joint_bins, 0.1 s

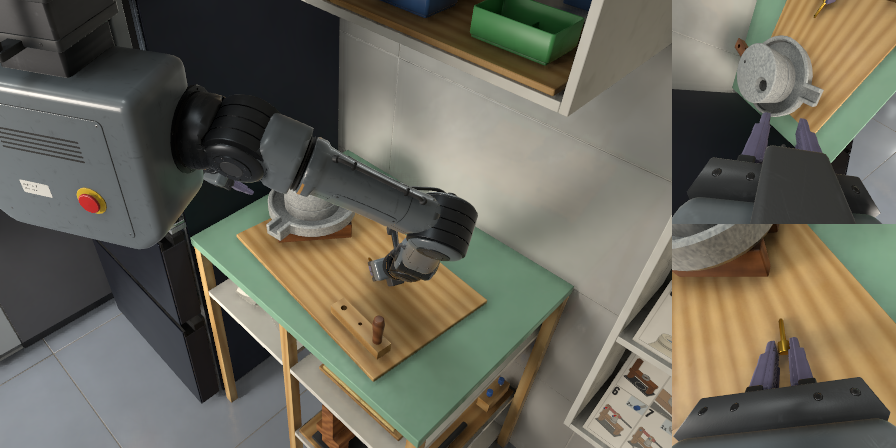R joints 19 68 -76 84 1 10 -126, 403 -395 32, 53 42 -74, 62 -78 0, 18. L joints 25 18 -61 118 -42 -76 6, 387 -73 251, 53 -35 -77, -78 15 -61, 38. Torso joints 688. Base. Camera -619 -580 1125, 71 21 -67, 29 -96 1

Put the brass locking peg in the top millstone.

128 128 128 128 128 128 128 1 128 128 128 128 128 128 128 104 128 128 128 128
